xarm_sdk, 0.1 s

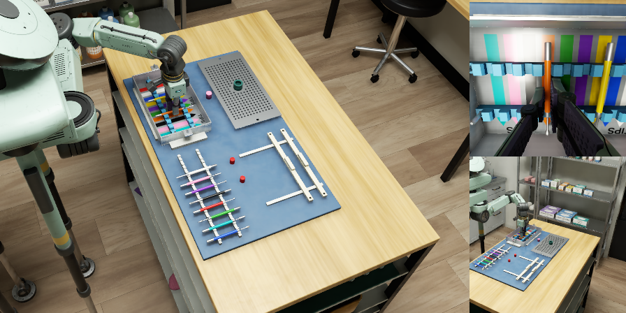R 551 113 42, 0 0 -100, -1 100 0, 6. Base. Camera 186 -983 1289, 30 54 -79, 91 -41 6
arm.set_servo_cartesian([551.0, 113.3, 41.8, 179.9, 0.0, -179.7])
arm.set_gripper_position(45)
base.move(0.0, 0.0, 0.0)

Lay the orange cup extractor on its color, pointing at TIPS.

arm.set_servo_cartesian([551.0, 113.0, 42.0, 179.9, -0.1, -179.7])
arm.set_gripper_position(118)
base.move(-0.2, 0.2, 0.0)
